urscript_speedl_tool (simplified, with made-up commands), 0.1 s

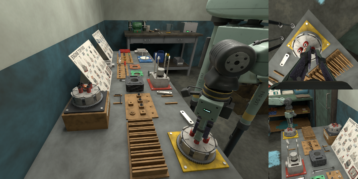R 212 327 280, 0 100 0, -66 0 -75, 12. Base. Camera 431, 0 51 86, 100 -1 0

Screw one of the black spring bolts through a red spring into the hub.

speedl(in_tool([-0.003, -0.002, 0.002, 0.00, 0.01, -0.05]), a=5)
rq_move(229)
set_base([0.000, 0.000, 0.00])
